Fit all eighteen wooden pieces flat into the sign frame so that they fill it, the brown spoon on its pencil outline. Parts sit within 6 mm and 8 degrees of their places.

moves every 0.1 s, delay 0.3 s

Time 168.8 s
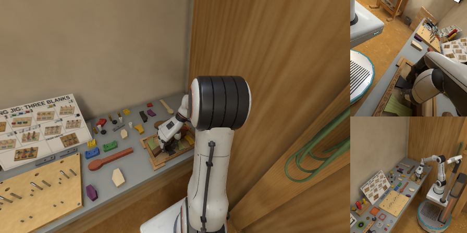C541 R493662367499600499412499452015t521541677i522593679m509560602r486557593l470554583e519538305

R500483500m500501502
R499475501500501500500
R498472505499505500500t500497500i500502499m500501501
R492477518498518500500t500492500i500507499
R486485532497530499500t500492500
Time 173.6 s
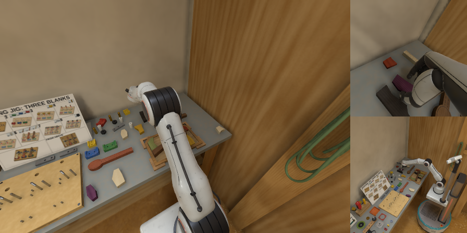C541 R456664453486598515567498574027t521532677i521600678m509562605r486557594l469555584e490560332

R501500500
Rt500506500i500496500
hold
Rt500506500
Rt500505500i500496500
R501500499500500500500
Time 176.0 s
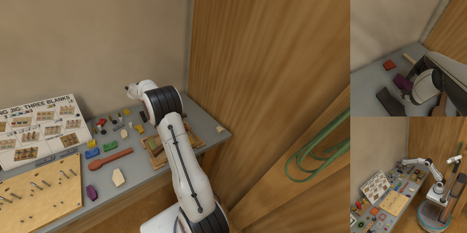C541 R456655452485598514563498578020t521539677i521596678m509564590r486560580l469559572e493555327

R507495482499475501500t501508499i501493499m500501499r500500499l500500499
R507498485499478501500i501492499m500501498r500501497l500501498
R506498487500481501500t500509498i501491498m500501497l500501498
R506499489500483501500r500501498
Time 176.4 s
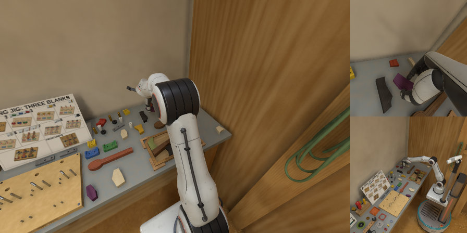C541 R459649444481598507526499596019t521539676i521596678m509563593r486560583l469558575e503545318

R505499490500485501500i501491498
R505499490499486501500t501509498m500500499l501500499
R504499490499485501500r500501499
R504499490499485501500
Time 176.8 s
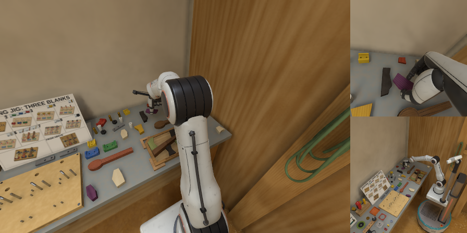C541 R461648439480598502499498600019t521539677i521595678m509564590r486560580l469559573e507543315

R505499489500484502500
R506499487500481502500
R506499485499479501500
R506499483499475501500
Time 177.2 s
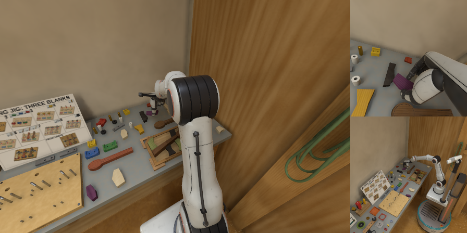C541 R463648434481598496477499597019t521539677i521595678m509564589r486561580l469559572e510543314

R507499481499471501500
R508499479499468501500
R509499476499465501500
R510500475498463501500
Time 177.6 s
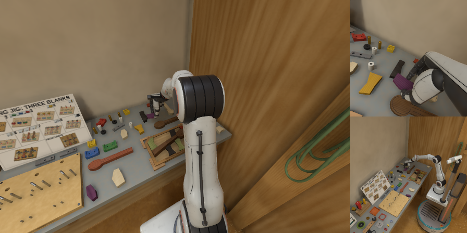C541 R466648427483598490446499584019t521539677i521595678m509564589r486561580l469559572e513543316

R509500475498463501500
R509500475498464501500
R509499474497463500500
R509500474497463500500
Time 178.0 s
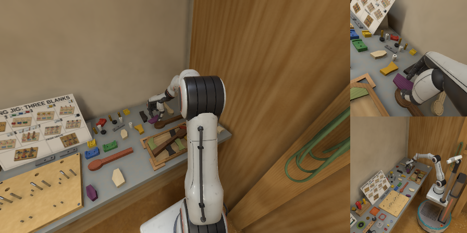C541 R470648417490598484411499545019t521539677i521595678m509564589r486561580l469559572e515547323

R508500474497463500500
R508500473497464499500
R508501473497464499500
R508503474497464499500
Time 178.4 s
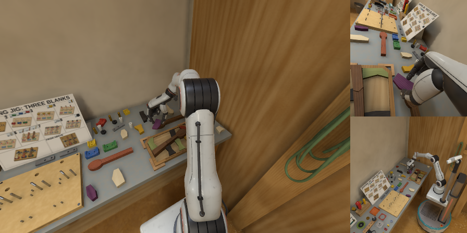C541 R474648406500598481400499492019t521539677i521595678m509564589r486561580l469559572e514552330

R507506476497467499500
R505511482498477499500
R503515489498487498500
R502518495498494498500
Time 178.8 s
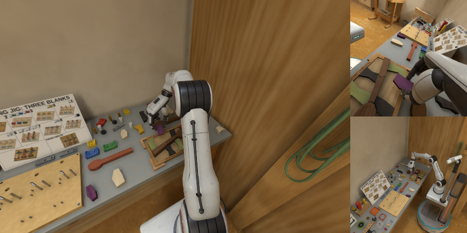C541 R478649395510598484418499442019t521539677i521595678m509564589r486561580l469559572e510554332

R501518498498498499500
R501514499t501507498i501493498
R500508499i501494499
R500503499t501504499i501497499m500500501r499500501l500500501
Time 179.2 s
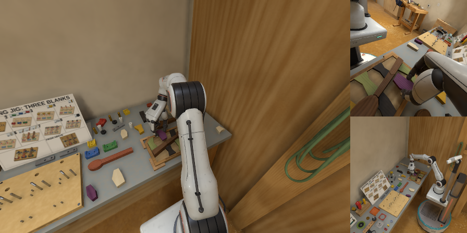C541 R479656391514598485430499429019t521539677i521595678m509564589r486561580l469559572e508557335

Rm500499503r500499502l501499502
Rm500499504r500499503l501499503
Rt500503500m500499504r500499503
R502499498
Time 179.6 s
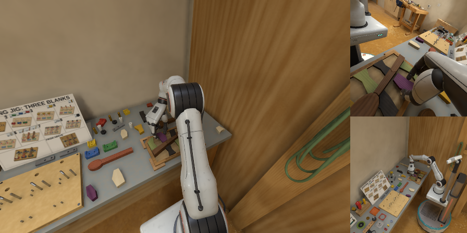C541 R479659391514598484430499429020t522539676i522596678m509564590r486561580l469559573e507558336

R504500496
R505500495501500501500
R504500496
R503500498t500504499m500500501l501500501
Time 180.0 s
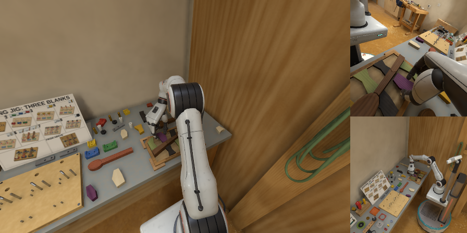C541 R479659391514598484430499429020t522538677i522596677m509563594r486560584l469558575e508557335

R501503499
R501506499
R500505499
R500502500t500503500i500497500
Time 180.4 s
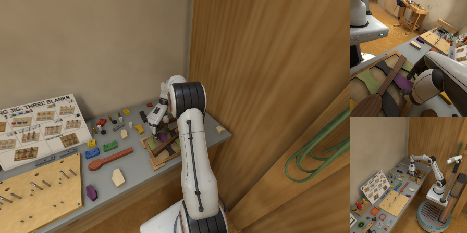C541 R481660390513598485430499429019t522539677i522596677m509562595r486560584l470558576e508556334

Rt500501500i500499500
Rt500499500i500501500
Rt500498500i500501500
Rt500498500i500502500
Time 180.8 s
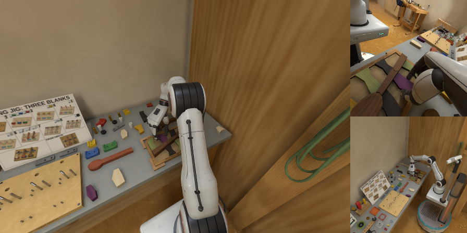C541 R481662390514598485430499429020t521538677i522596678m509562595r486560584l470558576e508557335

hold
Rt500496500m500500502r500499502l500499502
Rm500498505r500499503
Rm500498506r500501504l500499502
Rm500499505r500501504l500500502
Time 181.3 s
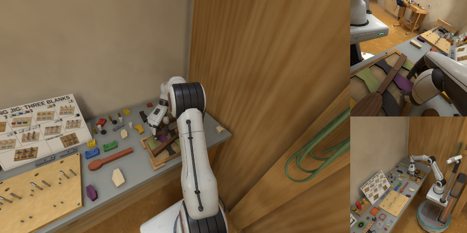C541 R481662390514598485430499429024t521535677i522599678m509562596r486559585l470558577e508557335

Rt501500500r500500503l500500502
Rm499501503r500500503l500500502
Rr500499502l501500502
R500498499m500501503r500499502l501500502
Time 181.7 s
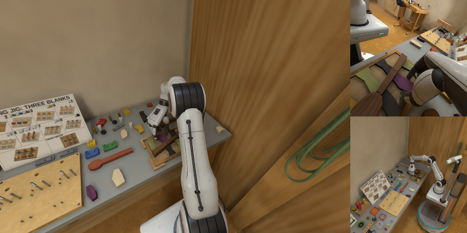C541 R481662390514598485430499429026t521533677i522599678m509561602r486559590l469557580e508557335

R500491499m500501502l501500502
R501482499500501500500r500499502l500500502
R500474501500502500500l500499502
R499472506500507500500t500496500i500504500r500499501
R494478518499520499500l501499501
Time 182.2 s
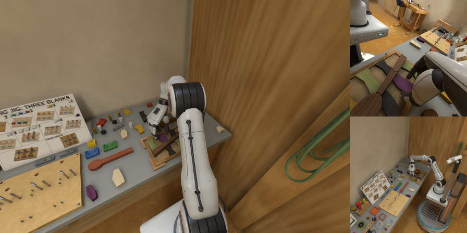C541 R481658390513598485430499429026t522533677i522599678m509562605r486558593l470557583e509556334

R492487528498531499500
R491494532498535499500i499501500
R490498532499536500500
R490499533499537500500
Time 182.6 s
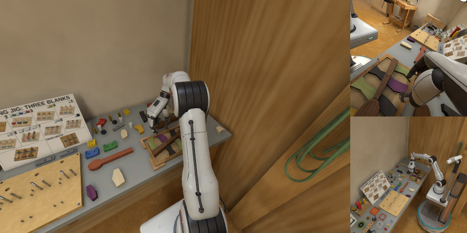C541 R478649397510597480413499450032t521529677i522603678m509562606r486557594l470555585e511556334

R491500532500537500500
R491500532500536501500
R492499527501532501500
R496499516502519501500
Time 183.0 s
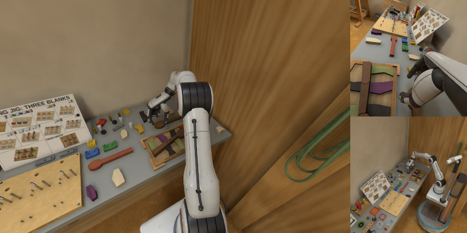C541 R473649411499596473400500502032t521529677i521603678m509562606r486557594l470555585e514556335

R498499507503509501500
R497500508502510501500
R495499514501518501500
R493499522500527501500
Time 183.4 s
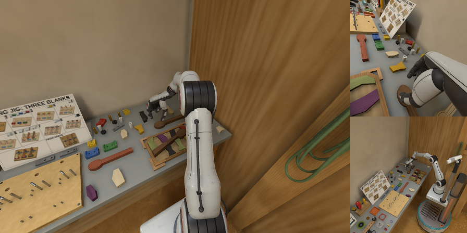C541 R470649419490596473406500533032t521529677i521604678m509562606r486557594l470555585e516554333

R491499528499533501500
R490500530500536501500
R490499529501536501500
R490499527501535501500
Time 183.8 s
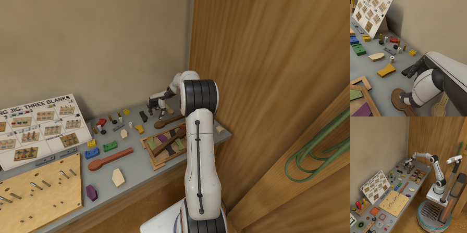C541 R467649429480595477424500565032t521529677i521604678m509562606r486557594l470555585e515552330

R491499526501533501500
R491500522501529501500
R492499519502525500500
R493498516502521500500
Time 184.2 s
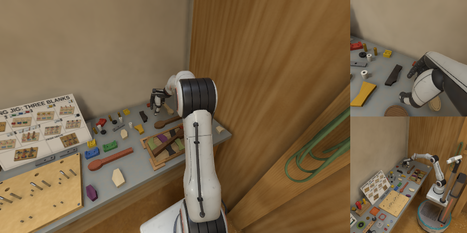C541 R462649442469594488465501594032t521529677i521604678m509562606r486557594l470555585e512549326

R493498514502518500500
R495500513502516500500
R495500512501515500500
R495499511501514500500
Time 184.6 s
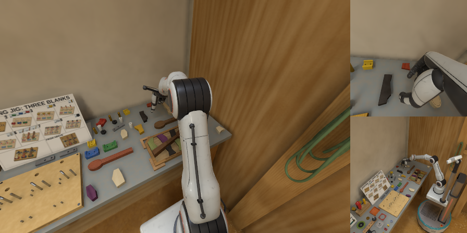C541 R459649450465594499497500600032t521529677i521604678m509562606r486557594l470555585e508549325

R495499510501514500500
R495500511501515500500
R494500512501516500500
R493499515501518500500
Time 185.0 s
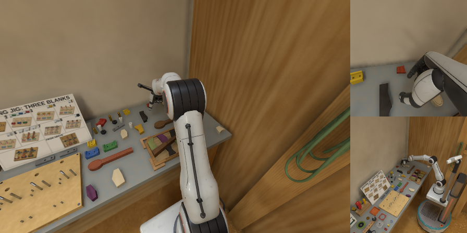C541 R457648456464593507519500598032t521529677i521604678m509562606r486557594l470555585e505550326

R492500517501522500500
R490500522501528500500
R489501526502532500500
R488504526503531500500
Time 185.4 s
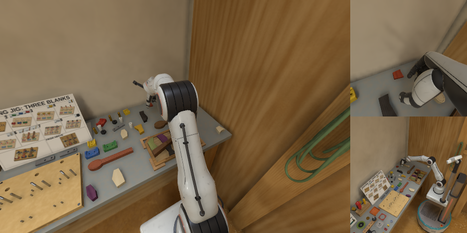C541 R454649462466593517545500590032t521529677i521604678m509562606r486557594l470555585e499554329

R489506523503528500500
R490509519502524500500
R492513516502520500500
R494517512502516500500
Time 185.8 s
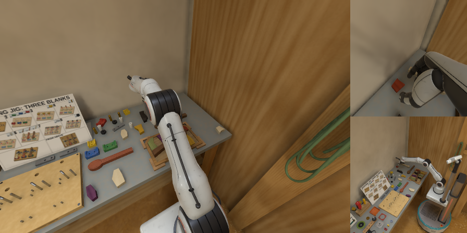C541 R451650474475592531579500562032t521529677i521604678m509562606r486557594l470555585e488569339

R496518507501510499500
R498516503501506499500
R500509502
hold
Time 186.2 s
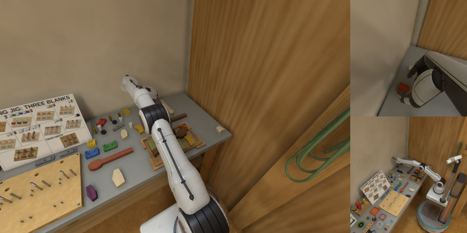C541 R448657480484591537591499541032t521529677i521604678m509562606r486557594l470555585e480589347

R501499499
hold
hold
R501502499
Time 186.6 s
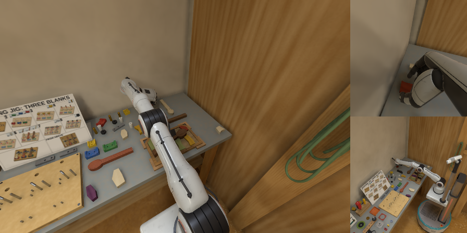C541 R448659481485591539592498539032t521529677i521604678m509562606r486557594l470555585e479592348

R501506499499499500500
R501511499
R501512499
R501510499
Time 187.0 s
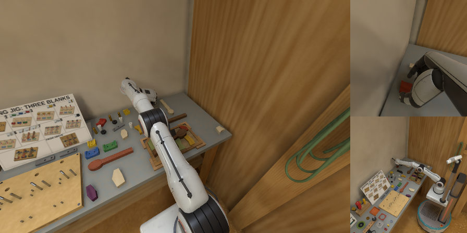C541 R448661480485591538592499540032t521529677i521604678m509562606r486557594l470555585e479593348

R501506499
hold
hold
hold
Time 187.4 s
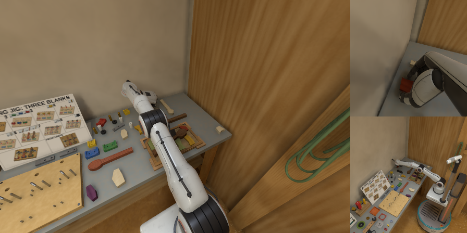C541 R448665480485591538592499540032t522529677i521604678m509562606r486557594l470555585e478594349

Rt499506500i500496500
hold
R501501499500500500500i500495500
Rt500505500i500495500
Rt500505500
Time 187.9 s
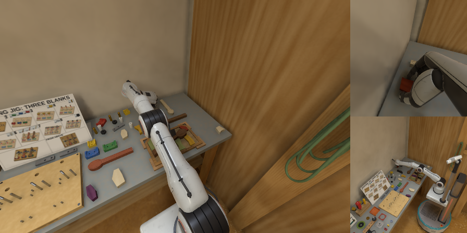C541 R448665480484591538592499540028t522533677i522601678m509562605r486557594l470555585e479594349

Rt499506500i499495500
Rt499503499i500499500
Rt499506498i500495499m500500498r500500498l500500499
Rt499510498i501491498m500499495r500500496l501500496
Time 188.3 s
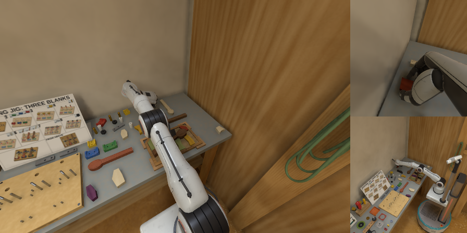C541 R448665480484591538592500540023t522535677i522598678m509562605r486557594l470555585e479594349

Rt500511498i501490498r500500496
Rt500512498i501490498m500500495r500500496l501501496
Rm500500495r500500496l501501496
Rm500500496r500500496
Ri501490498m500500496r500501496l500501497
Rm500500496r499501496l500501497
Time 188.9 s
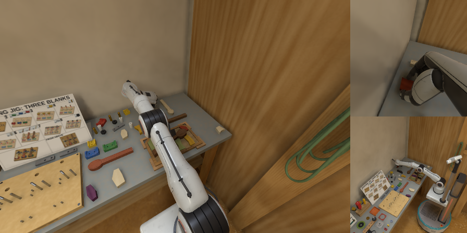C541 R448665480484591538592499540021t522536677i522596678m509561599r486557589l470556580e479594349

R501498499m500500496r499501496l500501497
R501494499m500501496r499501496l500501497
R501481499t500509498i501491498l500501498
R501462499t500506499i501494499m500502498r500502499l500501499
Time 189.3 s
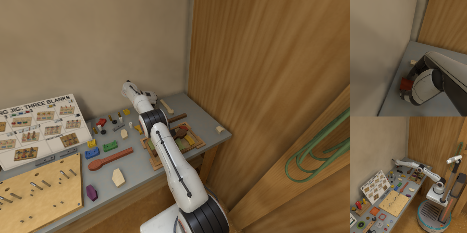C541 R448665480484591538592499540021t522537677i522596678m509561593r486558583l470557575e479594349

R501455499m500501501r500502501l500500501
R501466499m500500503r500501502l501500502
R501480499t500507498
R501487499t501508498i501492498m500500501r500501500l501500500
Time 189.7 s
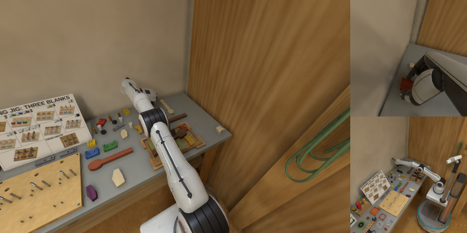C541 R448654480484591538592499540022t522537677i521597678m509563590r486559581l469559573e479590348

R501492499t500505499i500495499
Rm500500501r500500501l500499501
hold
Rt501506499m500500502r500499502l501499502
